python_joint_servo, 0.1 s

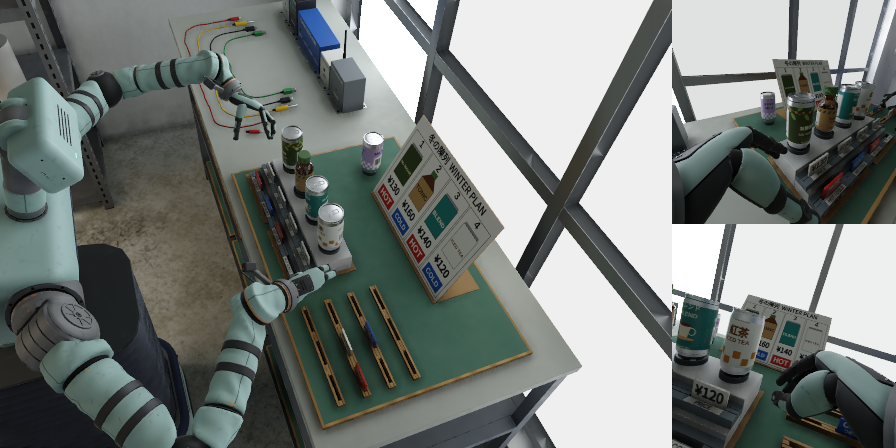R joints 54 72 -38 123 44 -54 105, 592 -174 94, 36 51 -78, 93 -12 35, 9, tips 15 41 101, 18 65 107, 4 60 105. L joints 47 73 -16 92 131 -70 36, 579 273 115, -18 -69 -71, -97 26 0, 74, tips 13 5 105, 18 -80 107, 4 -84 106. Torso joints 132. Base. Camera 357 -796 1089, 25 58 -78, 93 -35 4
right.servo_j([0.942, 1.264, -0.659, 2.153, 0.774, -0.944, 1.830])
right.gripper.move(0.009)
right.move_thumb(0.015, 0.041, 0.101)
right.move_index(0.018, 0.065, 0.107)
right.move_middle(0.004, 0.060, 0.105)
left.servo_j([0.828, 1.272, -0.285, 1.614, 2.287, -1.217, 0.624])
left.gripper.move(0.074)
left.move_thumb(0.013, 0.005, 0.105)
left.move_index(0.018, -0.080, 0.107)
left.move_middle(0.004, -0.084, 0.106)
torso.move(0.132)
base.move(0.000, 0.000, 0.000)

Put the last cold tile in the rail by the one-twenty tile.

right.servo_j([0.916, 1.352, -0.658, 2.067, 0.778, -0.805, 1.792])
right.gripper.move(0.008)
left.servo_j([0.831, 1.277, -0.283, 1.617, 2.289, -1.219, 0.628])
left.gripper.move(0.075)
left.move_index(0.018, -0.084, 0.106)
torso.move(0.131)
